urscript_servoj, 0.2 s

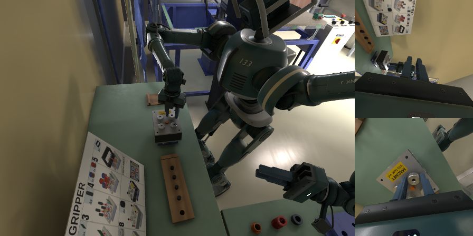R joints 96 20 -97 108 -85 83 -142, 379 -19 130, -1 1 -100, -75 66 2, 34. L joints 6 139 -68 120 -121 -83 117, 314 407 302, 74 -67 0, -1 -1 100, 13. Torso joints 363. Base. Camera 620 505 728, -31 -61 -73, -91 41 4
servoj([1.6836, 0.3558, -1.6908, 1.8843, -1.4806, 1.4505, -2.4747]) # right
rq_move(177) # right
servoj([0.0963, 2.4176, -1.1952, 2.0987, -2.1103, -1.4514, 2.0476]) # left
rq_move(225) # left
set_torso([0.363])
set_base([0.000, 0.000, 0.0000])

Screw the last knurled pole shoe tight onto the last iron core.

servoj([1.6761, 0.3557, -1.6830, 1.8834, -1.4848, 1.4590, -2.5791]) # right
rq_move(255) # right
servoj([0.0965, 2.4167, -1.1956, 2.0988, -2.1105, -1.4515, 2.0464]) # left
